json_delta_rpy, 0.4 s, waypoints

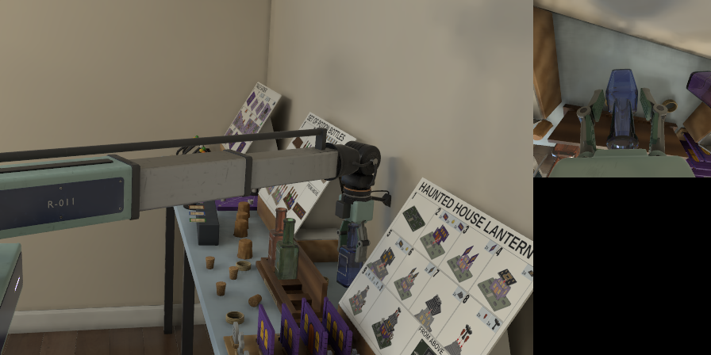R 859 409 882, 0 0 -100, 28 -96 0, 58. Base. Camera 315 -989 1429, 22 94 -25, 98 -21 5

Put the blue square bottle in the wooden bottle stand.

{"arm": {"position": {"x": 0.0, "y": 0.0, "z": 0.2}, "rotation": {"roll": 0.0, "pitch": 0.0, "yaw": 0.5}, "grip": 0.32}, "base": {"forward": 0.0, "left": 0.3, "turn_left": 0.0}}
